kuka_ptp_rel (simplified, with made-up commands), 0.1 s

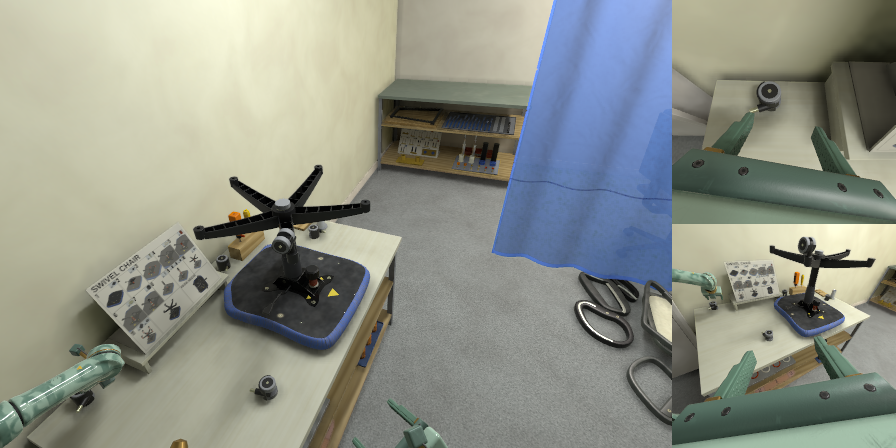R joints 82 71 -26 134 120 -64 8, 491 -170 1059, 51 78 -37, 86 -43 27, 81. L joints 58 94 -54 98 79 -95 121, 444 693 772, 3 64 -77, 98 -18 -11, 80. Torso joints 129. Base. Camera 161 -268 1745, 74 35 -57, 40 -92 -5

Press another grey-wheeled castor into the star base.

R: PTP_REL {A1 -0.07, A2 0.11, A3 0.08, A4 0.04, A5 0.07, A6 0.07, A7 -0.07}
L: PTP_REL {A1 -0.87, A2 -0.98, A3 -0.53, A4 -4.23, A5 -1.69, A6 0.95, A7 4.23}
